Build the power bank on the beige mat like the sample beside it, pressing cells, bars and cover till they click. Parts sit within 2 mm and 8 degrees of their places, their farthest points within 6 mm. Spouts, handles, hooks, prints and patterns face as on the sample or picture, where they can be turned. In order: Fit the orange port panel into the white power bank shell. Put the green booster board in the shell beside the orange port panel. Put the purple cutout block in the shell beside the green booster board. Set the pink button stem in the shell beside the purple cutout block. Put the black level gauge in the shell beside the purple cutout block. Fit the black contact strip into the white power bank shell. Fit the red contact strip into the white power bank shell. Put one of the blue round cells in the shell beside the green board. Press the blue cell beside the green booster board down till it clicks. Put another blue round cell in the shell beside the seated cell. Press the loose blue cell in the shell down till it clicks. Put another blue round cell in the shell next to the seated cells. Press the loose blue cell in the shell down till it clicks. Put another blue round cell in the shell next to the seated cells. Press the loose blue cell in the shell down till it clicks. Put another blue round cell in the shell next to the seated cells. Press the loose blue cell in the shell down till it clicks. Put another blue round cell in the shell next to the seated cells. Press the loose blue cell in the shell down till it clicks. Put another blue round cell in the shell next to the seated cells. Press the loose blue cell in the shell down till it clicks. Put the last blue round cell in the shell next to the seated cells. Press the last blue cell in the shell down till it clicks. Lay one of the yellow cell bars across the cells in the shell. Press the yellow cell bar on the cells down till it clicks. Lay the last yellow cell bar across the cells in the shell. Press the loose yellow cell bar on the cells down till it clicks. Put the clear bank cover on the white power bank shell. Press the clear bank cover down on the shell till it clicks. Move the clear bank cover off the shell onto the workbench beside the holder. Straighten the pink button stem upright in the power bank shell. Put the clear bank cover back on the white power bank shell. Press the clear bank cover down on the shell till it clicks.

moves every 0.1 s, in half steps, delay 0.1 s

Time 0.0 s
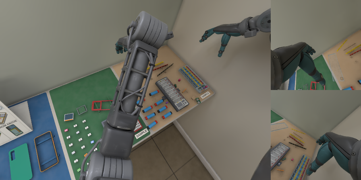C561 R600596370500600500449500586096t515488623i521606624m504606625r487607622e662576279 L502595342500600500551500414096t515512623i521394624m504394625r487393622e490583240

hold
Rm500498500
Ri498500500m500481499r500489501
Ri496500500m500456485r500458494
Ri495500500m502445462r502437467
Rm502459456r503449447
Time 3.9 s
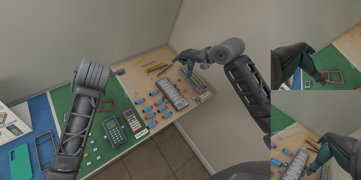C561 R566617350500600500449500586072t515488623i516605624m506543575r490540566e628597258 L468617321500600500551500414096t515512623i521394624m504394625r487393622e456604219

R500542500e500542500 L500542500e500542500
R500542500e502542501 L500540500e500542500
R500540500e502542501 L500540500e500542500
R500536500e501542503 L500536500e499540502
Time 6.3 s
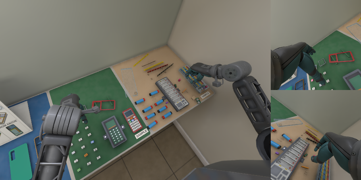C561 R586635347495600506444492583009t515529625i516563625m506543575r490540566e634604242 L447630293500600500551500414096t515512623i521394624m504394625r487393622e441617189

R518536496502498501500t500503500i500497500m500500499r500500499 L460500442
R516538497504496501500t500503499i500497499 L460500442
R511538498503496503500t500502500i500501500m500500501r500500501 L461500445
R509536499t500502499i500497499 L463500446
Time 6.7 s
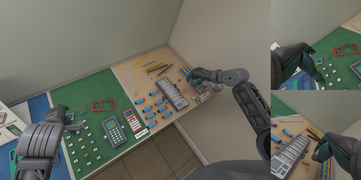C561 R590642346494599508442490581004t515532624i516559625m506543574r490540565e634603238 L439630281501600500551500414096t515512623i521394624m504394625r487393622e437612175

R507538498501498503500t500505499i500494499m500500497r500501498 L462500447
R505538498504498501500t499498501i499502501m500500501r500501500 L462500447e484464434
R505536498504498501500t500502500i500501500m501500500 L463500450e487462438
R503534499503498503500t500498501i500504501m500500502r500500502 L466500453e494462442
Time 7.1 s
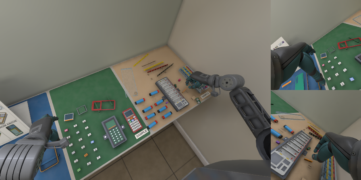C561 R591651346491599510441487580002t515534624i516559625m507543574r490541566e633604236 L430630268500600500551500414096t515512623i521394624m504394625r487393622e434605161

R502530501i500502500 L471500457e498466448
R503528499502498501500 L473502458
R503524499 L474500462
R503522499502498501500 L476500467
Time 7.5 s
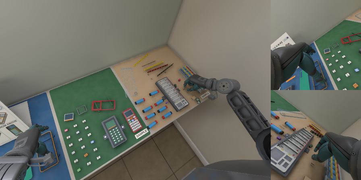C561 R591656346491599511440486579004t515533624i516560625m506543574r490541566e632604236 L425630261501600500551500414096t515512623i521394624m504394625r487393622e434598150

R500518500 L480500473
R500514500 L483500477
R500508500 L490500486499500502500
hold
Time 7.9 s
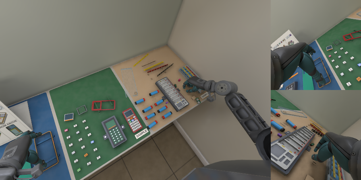C561 R591660346490599511440485578004t515533624i516560625m506543574r490541566e632604236 L421630256500600500551500414096t515512623i521394624m504394625r487393622e436595145

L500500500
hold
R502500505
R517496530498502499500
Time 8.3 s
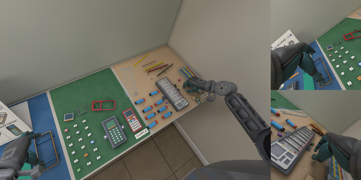C561 R591660346490599511440485578004t515533624i516560625m506543574r490541566e632604236 L421630256500600500551500414096t515512623i521394624m504394625r487393622e436595145

R531494554496504499500
R534498562497504497500
R530506552497504497500
R517506528
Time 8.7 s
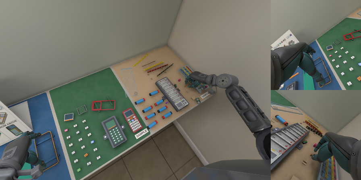C561 R598660357492599509442488580004t515533624i516560625m506543574r490541566e634605247 L421630256500600500551500414096t515512623i521394624m504394625r487393622e436595145

R507502509e495506509
hold
hold
R498512499499502497500
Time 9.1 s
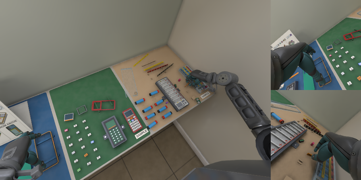C561 R599660358492599509442489581004t515533624i516560625m506543574r490541566e634606248 L421630256500600500551500414096t515512623i521394624m504394625r487393622e436595145

R498522499
R496526499
R498522499
R500512500
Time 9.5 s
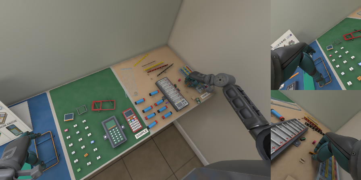C561 R598665358493599508442489581004t515533624i516560625m506543574r490541566e632607248 L421630256500600500551500414096t515512623i521394624m504394625r487393622e436595145

hold
hold
Rt499505500i500497501
hold
Rt499506500i500496500
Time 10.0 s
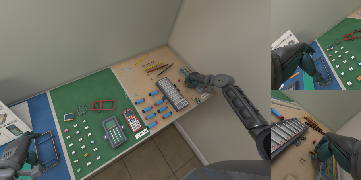C561 R599665358493599508443490581002t515534625i516559626m506543574r490541566e632607248 L421630256500600500551500414096t515512623i521394624m504394625r487393622e436595145

Rt500507500i501494500
Rt500506500i501494500
Rt500506499i501494499
Rt500508498i501493498m500500499r500500499
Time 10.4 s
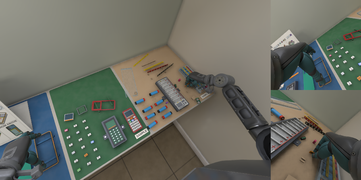C561 R599665358493599508443490581000t515538626i517554626m506543574r490541566e632607248 L421630256500600500551500414096t515512623i521394624m504394625r487393622e436595145

Rt500511496i501491497m500500497r500500497
Ri501492497
Rm500500497r500500497
Rt501510497m500500497r500500497
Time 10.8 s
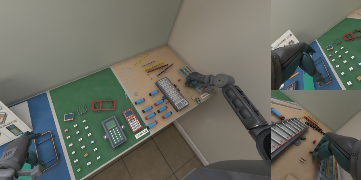C561 R599665358493599508442490581000t515540625i516553626m506544571r490541563e632607248 L421630256500600500551500414096t515512623i521394624m504394625r487393622e436595145

R499500502m500500497
R499492502m500500497r500500497
R499480497
R492456482500504500500m500500497r500501497
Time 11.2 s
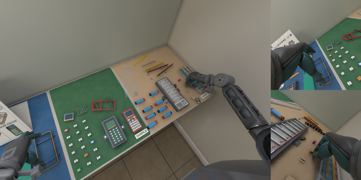C561 R598663358493599508443490581000t515540625i516553626m506544568r490541560e633607248 L421630256500600500551500414096t515512623i521394624m504394625r487393622e436595145

R481442459500508500500
R468454431498510499500
R460476408498510499500m500501498r500501499
R454492395500510500500
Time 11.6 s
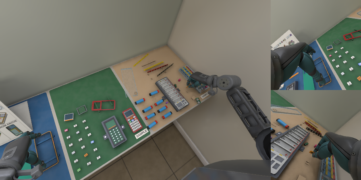C561 R593654345494600508448490585000t515540625i516553626m506544565r490542558e631605234 L421630256500600500551500414096t515512623i521394624m504394625r487393622e436595145

R454500395500510500500e480466401
R455500398498512499500e501446413
R458500405497510501500e486450418
R468510426499508502500e466470430
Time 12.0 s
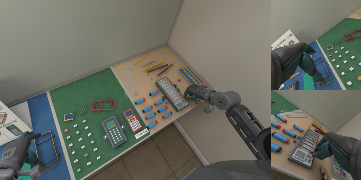C561 R583654323496600508455491589000t515540625i516553626m506545564r490543557e626596214 L421630256500600500551500414096t515512623i521394624m504394625r487393622e436594145

R476520450500506500500
R488516476
hold
hold
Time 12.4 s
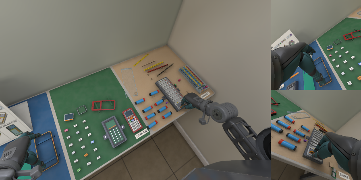C561 R580656316496600508458491590000t515540625i516553626m506545564r490543557e621594207 L421630256500600500551500414096t515512623i521394624m504394625r487393622e436595145

hold
hold
hold
R502500501
hold
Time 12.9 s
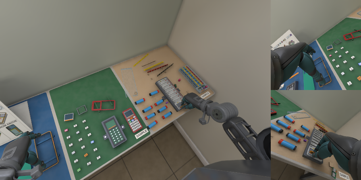C561 R580656317496600508458491590000t515540625i516553626m506545564r490543557e621594207 L421630256500600500551500414096t515512623i521394624m504394625r487393622e436595145

hold
hold
R500510500500502500500
R501518498
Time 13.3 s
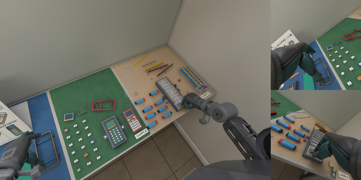C561 R580657317496600508458491590000t515540625i516553626m506545564r490543557e621594207 L421630256500600500551500414096t515512623i521394624m504394625r487393622e436595145

R501518498500502500500
R500514500
hold
R500502500
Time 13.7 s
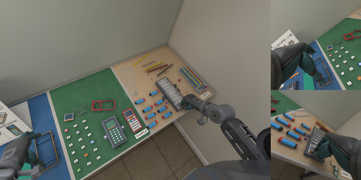C561 R580660317496600508459491591000t515540625i516553626m506545564r490543557e620595207 L421630256500600500551500414096t515512623i521394624m504394625r487393622e436595145

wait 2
Rt501507498i501493498
Rt500502499i500498499
R500500500t500499500i500501500
Rt500497500i500503500
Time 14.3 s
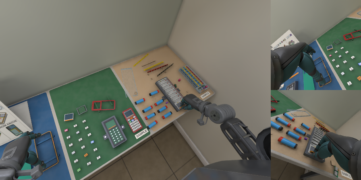C561 R580660316496600508459491591000t515540625i516554626m506545564r490543557e620595207 L421630256500600500551500414096t515512623i521394624m504394625r487393622e436595145

Rt500495500i499505500
Rt500493499i499507499m500501503r500499504
Ri499505500m500501504r500498506
Rt501498500i500502500m500499506r500498506
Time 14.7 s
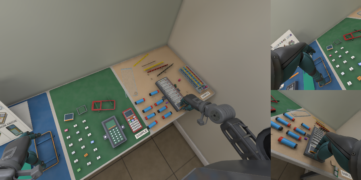C561 R580660316496600508459491591003t515534624i516559625m506545566r490542559e620595207 L421630256500600500551500414096t515512623i521394624m504394625r487393622e436595145

Rm500499504r500499504
Rr500500503
R500498500t500501500m500500502r500500502
R500488500m500500502
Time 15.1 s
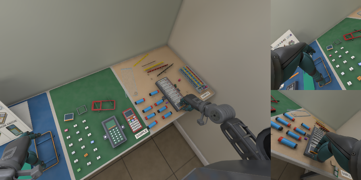C561 R580660317496600508459491591004t515533625i516560626m506544571r490540565e620595207 L421630256500600500551500414096t515512623i521394624m504394625r487393622e436595145

R500478500m500500502
R500482500m500500502
hold
hold
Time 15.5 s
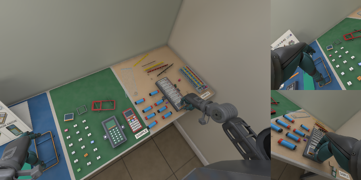C561 R580657316496600508459491591004t515533624i516560626m506544573r490540566e621594207 L421630256500600500551500414096t515512623i521394624m504394625r487393622e436595145

Rm500499501
R504500501t500494500i499505500
R526496510504504501500t500485500i499514500
R552492521506508502500
R577494529510512502500
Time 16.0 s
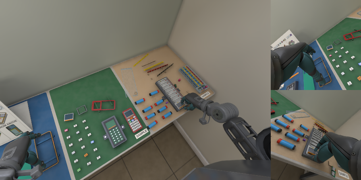C561 R584656318495599510461489591017t515524625i515569626m506543574r490540566e623593207 L421630256500600500551500414096t515512623i521394624m504394625r487393622e436595145

R592498534512512502500
R594502535513512500500t500499500
R589504535513512500500
R567514527510512502500
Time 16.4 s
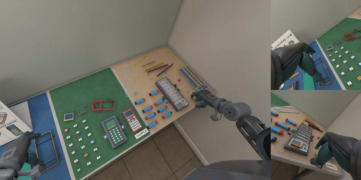C561 R603656325496598518469481593025t515518624i515574626m506543574r490540566e632587210 L421630256500600500551500414096t515512623i521394624m504394625r487393622e436595145

R543524516508508501500
R519518505504504500500
R506508500
hold
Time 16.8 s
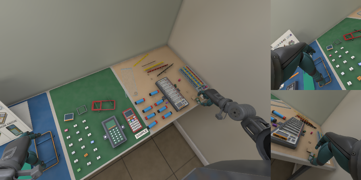C561 R611659328496597523474477594025t515518624i515574626m506543574r490540566e633587211 L421630256500600500551500414096t515512623i521394624m504394625r487393622e436595145

hold
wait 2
R498498499
hold
R498500499
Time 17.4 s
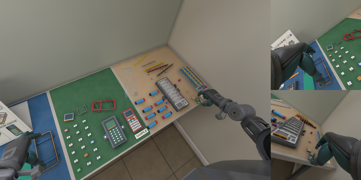C561 R610659328496597523474477594025t515518624i515574626m506543574r490540566e633587211 L421630256500600500551500414096t515512623i521394624m504394625r487393622e436595145

hold
hold
hold
R500510500502502501500
R502522501501502503500
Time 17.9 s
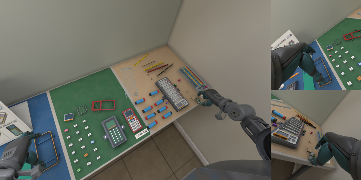C561 R610661328496597524475476594025t515518624i515574626m506543574r490540566e632588211 L421630256500600500551500414096t515512623i521394624m504394625r487393622e436595145

R500526500
R501520503
R500512500
hold
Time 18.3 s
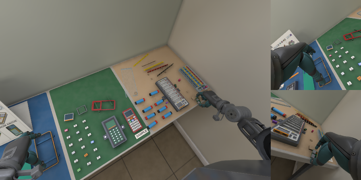C561 R610664329495597523475476594025t515518624i515574626m506543574r490540566e633589212 L421630256500600500551500414096t515512623i521394624m504394625r487393622e436595145

R500500500
hold
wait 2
Rt500506500i500494500
hold
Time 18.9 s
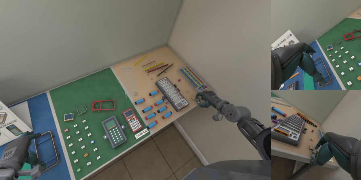C561 R610664329495597523475476594024t515520625i515573626m506543574r490540566e633589212 L421630256500600500551500414096t515512623i521394624m504394625r487393622e436595145

Ri500494500
Rt500505500i500493500
Rt500504500i500493500
Rt500501499i500497499
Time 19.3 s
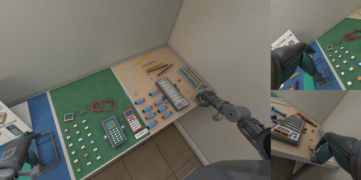C561 R610664329495597523475476594016t515524625i515567626m506543574r490540566e633589212 L421630256500600500551500414096t515512623i521394624m504394625r487393622e436595145

Rt500505499i501494498m500500498r500500498
Rm500500497r500500497
Rt501508499i501494499m500500497
Rt500507499m500500497r500500497
hold
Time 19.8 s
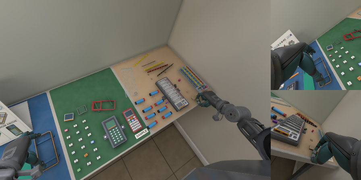C561 R610664329495597523475476594015t515525625i515567626m506543570r490540562e633589212 L421630256500600500551500414096t515512623i521394624m504394625r487393622e436595145

Rm500500497r500501498
hold
R500496500
R500488500
R498476499498488499500e525478507
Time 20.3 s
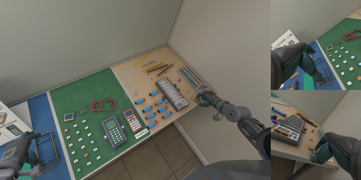C561 R610663329495597523475476594015t515525625i515567626m507543568r490541561e633588212 L421630256500600500551500414096t515512623i521394624m504394625r487393622e436595145

R496466499496466499500e573440538
R492460499494446498500e589428559
R475462497493434497500e559460554
R456468492493426497500e517510540
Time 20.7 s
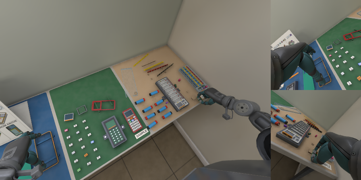C561 R606655327489598515438481576015t515525625i515567626m507543568r490541561e647578221 L421630256500600500551500414096t515512623i521394624m504394625r487393622e436595145

R443478487493422495500e490548537
R441488486494422493500e478568543
R443496487495422492500e476570553
R444498485496422492500e499542572
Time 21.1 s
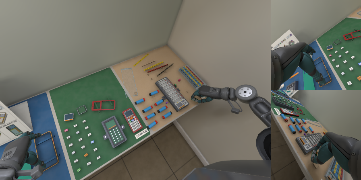C561 R596652324488599506408487537015t515525625i515567626m507543568r490541561e643590230 L421630256500600500551500414096t515512623i521394624m504394625r487393622e436594145

R442500485496422492500
R442502485497424490500
R442502485499424491500t501506499m500501499r500500499
R448506485501428492500
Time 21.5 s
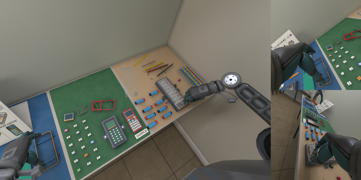C561 R583652321493600500402494481015t515525625i515567626m507544568r490541560e649590251 L421630256500600500551500414096t515512623i521394624m504394625r487393622e436595145

R464514489500442494500
R481518493501460496500
R491512497501480498500
hold
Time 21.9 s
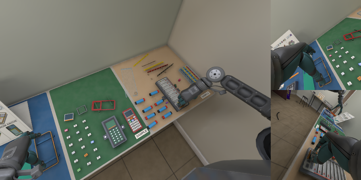C561 R578655319497600500413497451016t515525625i515567626m507544567r490541560e649589264 L421630256500600500551500414096t515512623i521394624m504394625r487393622e436595145

R500500500500500500500
hold
hold
R500500500501500503500
R500504500503498503500
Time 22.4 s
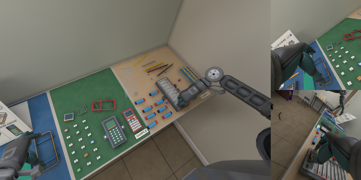C561 R578655319497600500413497450016t515525625i515567626m507544567r490541560e649589263 L421630256500600500551500414096t515512623i521394624m504394625r487393622e436595145

R500514500
R500520500
R499516502
R500512500
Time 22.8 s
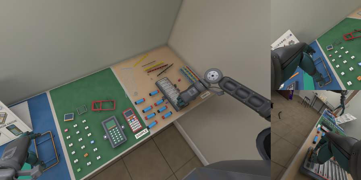C561 R578659319496600501414497450016t515525625i515567626m507544567r490541560e649590263 L421630256500600500551500414096t515512623i521394624m504394625r487393622e436595145

hold
hold
Rt501506499
Rt501503500i500497500
Rt500499500i500501500
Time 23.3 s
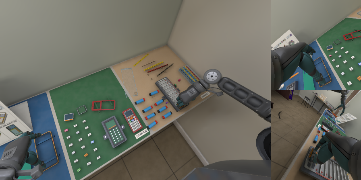C561 R578659319496600501414497450016t515525625i515567626m507544567r490541560e648591263 L421630256500600500551500414096t515512623i521394624m504394625r487393622e436595145

Rt500497500i500503500
Rt499496500i500505500
Rt500497500i500504500
Rt500499500i500504500
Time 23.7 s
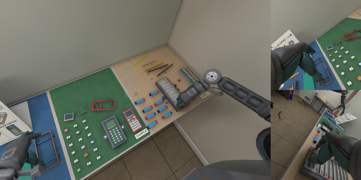C561 R578659319496600501414497450021t515521625i515570626m507544567r490541560e648591263 L421630256500600500551500414096t515512623i521394624m504394625r487393622e436595145

Rt500501500i500501500m500500503r500499503
hold
hold
R500498500
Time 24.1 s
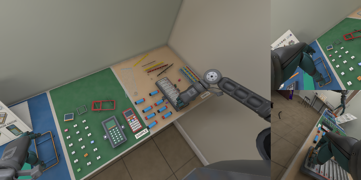C561 R578659319496600501414497450022t515522625i515572626m507544570r490540563e648591263 L421630256500600500551500414096t515512623i521394624m504394625r487393622e436595145

R500490500
R500480500m500500502r500500501
R500482500i500499499r500500502
Rm500499503r500500503
